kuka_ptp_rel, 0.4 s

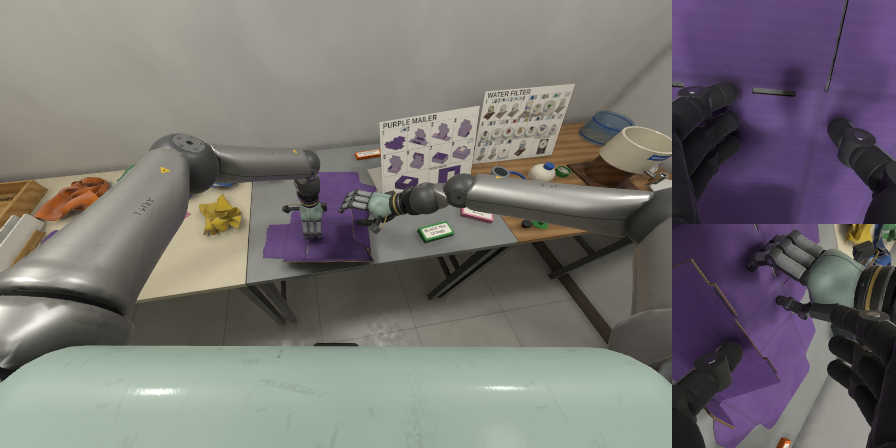R joints 77 51 -104 108 -22 -1 71, 544 -55 984, 29 70 -65, 25 60 76, 64, tips 0 -41 145, 23 41 147, 0 41 147, -23 41 147. L joints 83 7 -122 62 -57 10 -30, 591 84 840, -1 -1 -100, 100 2 -1, 66, tips 0 42 145, 23 -41 146, 0 -41 146, -23 -42 146. Torso joints 836. Base. Head 0 56. Camera 121 -2 1551, 56 0 -83, 0 -100 0

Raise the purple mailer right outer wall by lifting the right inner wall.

R: PTP_REL {A1 -1.40, A2 -2.46, A3 0.18, A4 -1.00, A5 0.76, A6 -1.70, A7 0.05}
R: GRIP(67.2)
R: SET_thumb({thumb_x 0.0, thumb_y -1.2, thumb_z -0.1})
L: PTP_REL {A1 0.02, A2 0.01, A3 0.02, A4 0.07, A5 -0.02, A6 -0.05, A7 0.05}
L: GRIP(70.5)
L: SET_ring({ring_x 0.0, ring_y 1.2, ring_z 1.1})
